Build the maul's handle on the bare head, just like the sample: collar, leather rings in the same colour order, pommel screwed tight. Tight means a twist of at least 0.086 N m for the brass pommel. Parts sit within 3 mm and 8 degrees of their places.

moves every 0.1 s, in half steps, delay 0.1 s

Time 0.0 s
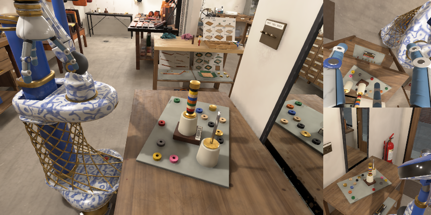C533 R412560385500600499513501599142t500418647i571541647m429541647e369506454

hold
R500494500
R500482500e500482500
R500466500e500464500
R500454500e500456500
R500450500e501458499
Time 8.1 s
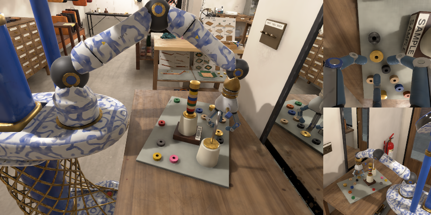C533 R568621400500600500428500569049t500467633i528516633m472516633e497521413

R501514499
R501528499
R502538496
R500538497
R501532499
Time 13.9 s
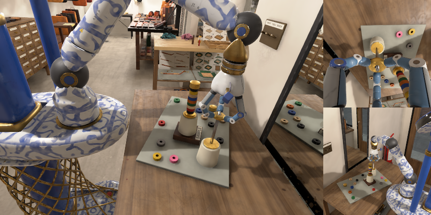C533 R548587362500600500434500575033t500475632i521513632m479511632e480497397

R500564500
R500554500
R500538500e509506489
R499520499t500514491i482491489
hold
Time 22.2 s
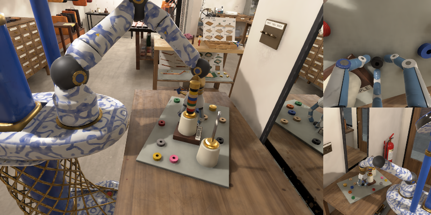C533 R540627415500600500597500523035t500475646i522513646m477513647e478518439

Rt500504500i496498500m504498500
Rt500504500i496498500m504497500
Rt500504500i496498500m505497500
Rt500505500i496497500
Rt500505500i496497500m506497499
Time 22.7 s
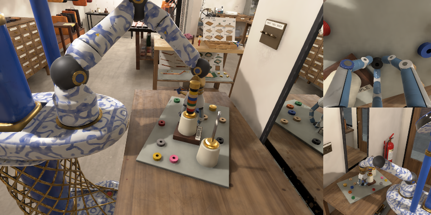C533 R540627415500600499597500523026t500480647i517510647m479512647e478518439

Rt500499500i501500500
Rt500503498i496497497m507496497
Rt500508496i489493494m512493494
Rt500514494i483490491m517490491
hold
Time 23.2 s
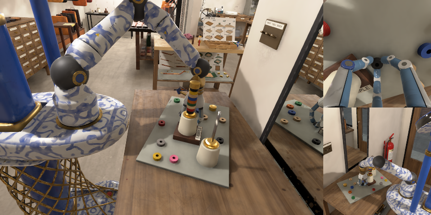C533 R540627415500600499597500523023t500482646i516509646m481511646e478518439

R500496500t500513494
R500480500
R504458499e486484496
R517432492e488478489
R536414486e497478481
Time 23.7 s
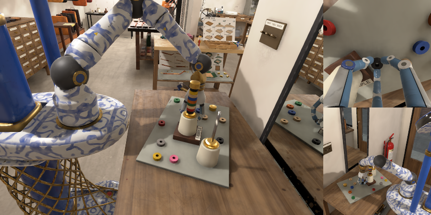C533 R543616414500600500597500523022t500482646i516509646m481511646e475514438

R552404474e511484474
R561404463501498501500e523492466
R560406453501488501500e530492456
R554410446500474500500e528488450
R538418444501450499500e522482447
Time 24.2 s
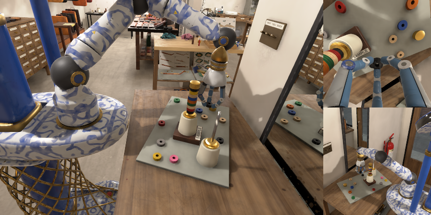C533 R556593404500600500595500532022t500482646i516509646m481511646e481511428

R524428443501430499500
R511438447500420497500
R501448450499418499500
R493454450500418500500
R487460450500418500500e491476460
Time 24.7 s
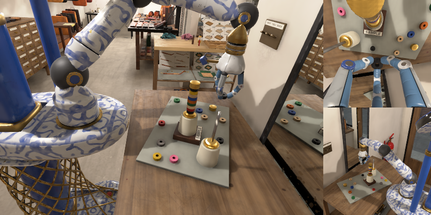C533 R559576389500600500544500590022t500482646i515509646m481511646e482503414

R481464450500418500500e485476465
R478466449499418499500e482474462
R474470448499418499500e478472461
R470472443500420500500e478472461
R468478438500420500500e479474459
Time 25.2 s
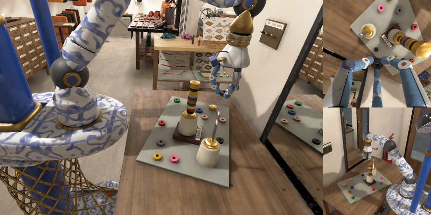C533 R552568374500600500469500595022t500482646i515509646m481511646e476496403

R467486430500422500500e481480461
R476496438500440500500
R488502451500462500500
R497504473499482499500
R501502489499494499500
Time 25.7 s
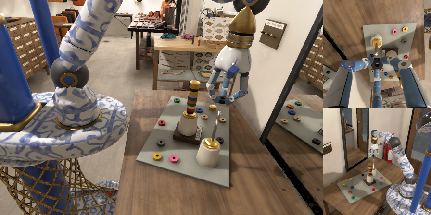C533 R548567361500600500434500576022t500482646i516509646m481511646e474493395

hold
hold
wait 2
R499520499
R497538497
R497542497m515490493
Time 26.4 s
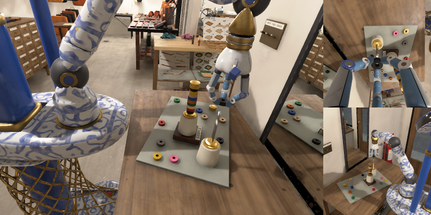C533 R547570361500600500434500575022t500482646i516509646m481511646e475493395

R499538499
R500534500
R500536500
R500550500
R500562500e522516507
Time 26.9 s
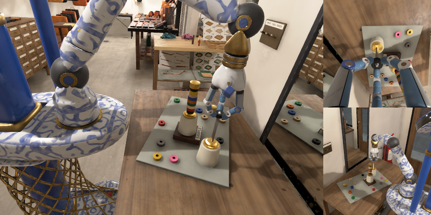C533 R547581361500600500434500575022t500482646i515509646m481510647e478495395

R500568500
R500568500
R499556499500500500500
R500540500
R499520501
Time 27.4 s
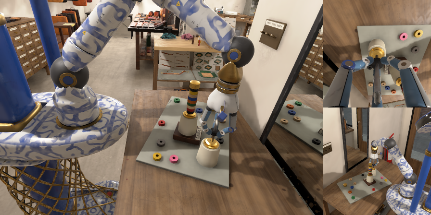C533 R547598361500600500434500575022t500482646i515509646m481510647e483500396

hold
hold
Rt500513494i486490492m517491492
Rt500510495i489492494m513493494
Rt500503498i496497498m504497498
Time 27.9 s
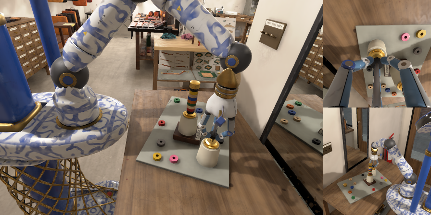C533 R547600361500600500434500575022t500482646i515509646m481511647e483500396

Rt500499500i500501500m499500500
Rt500499500i501501500m499500500
Rt500499500i501501500m498501500
Rt500498500i502501500m498501500
Rt500494500i505503500m496503500
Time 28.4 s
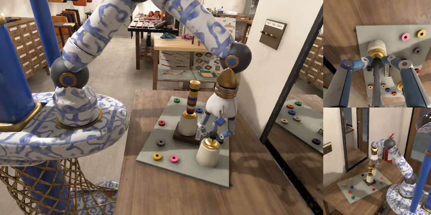C533 R547600361500600500434500575027t500479646i517510646m478512647e483500396

Rm497502500
Ri504502500m500501499
hold
R500496500t500497500i503501500m499501500
R500474500t500497500i504502500m498502500
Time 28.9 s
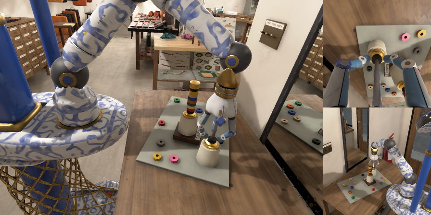C533 R547599361500600500434500575037t500473646i523513646m477513646e483500396

R497448500t500497500
R482432501
R462434502m499500500
R429468511
R403506521
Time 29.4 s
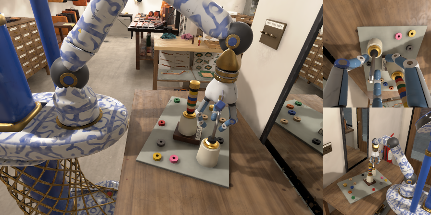C533 R541586361501600500434500575043t500470646i526515646m475515646e471491395

R395528539
R400536550
R412542564
R423546576500500503500
R439548585
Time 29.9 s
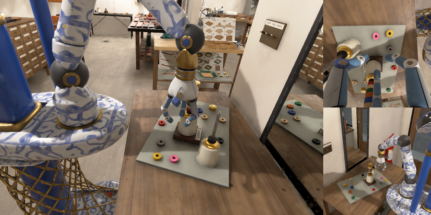C533 R514596376501600500434500575043t500470646i526515646m474515646e451483393

R454550593
R470554598e511506539
R482556600
R494556592
R502556579
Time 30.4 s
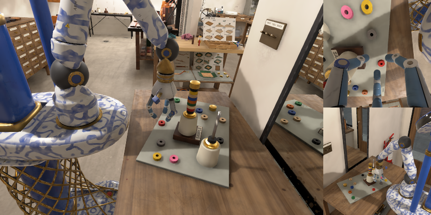C533 R506611402500600500434500575043t500470646i526515646m474515646e454485404

R506552557
R507540531
R505522512
R503508503
R500500500500500500500
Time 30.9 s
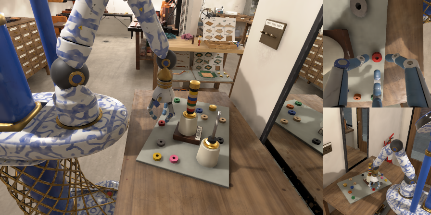C533 R507620410500600500434500575043t500470646i526515646m474515646e461490411

hold
R500500500
hold
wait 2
R500516500
R501534499
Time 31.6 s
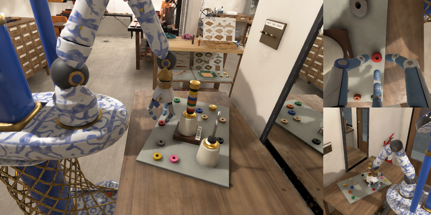C533 R507620411500600500434500575043t500470646i526515646m474515646e462490411

R501536499
R500528500t500502500i498499500m502499500
R499514499t500505500i496498500m504498500
hold
Rt500505500i496498500m504498500
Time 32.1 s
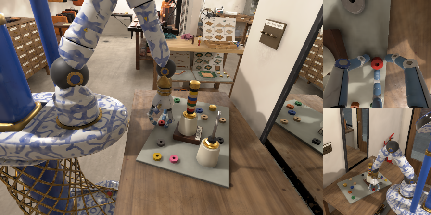C533 R507627410500600500434500575037t500474646i523514646m477513647e468493412

Rt500505500i496498500m504498500
Rt500505500i496498500m504498500
Rt500505500i496497500m504497500
Rt500502500i496497500m504497500
Rt500503498i497498498m504498498
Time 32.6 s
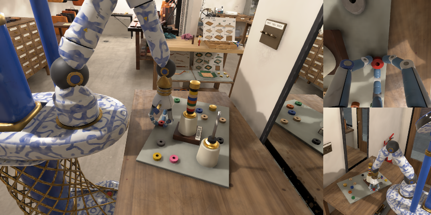C533 R507627410500600500434500575028t500479647i519512647m481511647e468493412

Rt500508496i491494495m510494495
Rt500513494i485491492m516491491
Ri484491492
R500496500m515491492
R500478500
